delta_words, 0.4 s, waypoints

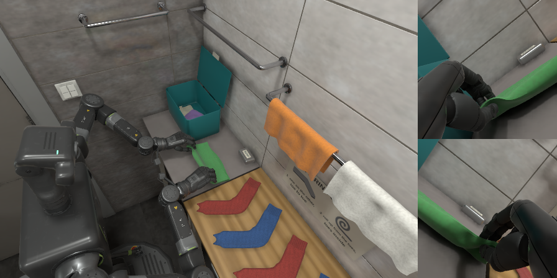R 0 874 595, 50 76 41, 59 -65 48, 1, tips 13 42 122, 21 58 125, 4 58 126, -12 51 121, -28 55 109. L -83 874 760, 62 76 22, -72 65 -25, 1, tips 18 -42 123, 21 -59 125, 4 -56 124, -13 -53 122, -28 -55 109. Base. Camera 1755, 0 73 69, 100 0 0

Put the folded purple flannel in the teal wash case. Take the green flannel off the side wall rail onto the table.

R left 18 down 9 near 9 tipaway 1 tipright 1 close 1t504513495i499490496m500494497r500501500l500500500 L left 19 down 8 near 9 tipright 1 close 1t499486495i499511496m500502499r500500500l500500500 B500500500
